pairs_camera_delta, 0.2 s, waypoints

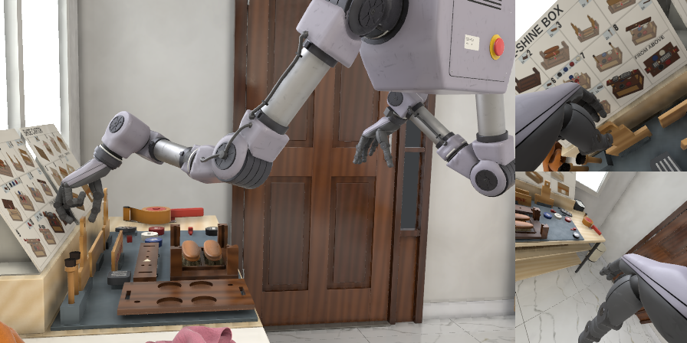R 341 -29 1544, -2 99 12, -64 -10 76, 96, tips 15 -12 123, 26 105 124, 5 106 125, -16 106 122, -40 102 103. L -398 102 1186, -2 99 12, 99 0 17, 30, tips 15 -25 124, 22 -69 126, 5 -70 125, -11 -40 66, -27 -38 60. Base. Camera 438, 2 -99 -12

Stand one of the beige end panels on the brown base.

R: position x=+0 y=+0 z=+0 thumb thumb_x=+0 thumb_y=+0 thumb_z=+0 | L: position x=+0 y=+22 z=+2 grip=-8 thumb thumb_x=+0 thumb_y=-4 thumb_z=+0 index index_x=-1 index_y=+6 index_z=+0 middle middle_x=+0 middle_y=+5 middle_z=+0 ring ring_x=+0 ring_y=+0 ring_z=+1 little little_x=+0 little_y=+0 little_z=+0 | base forward=+0 left=+0 turn_left=+0.0
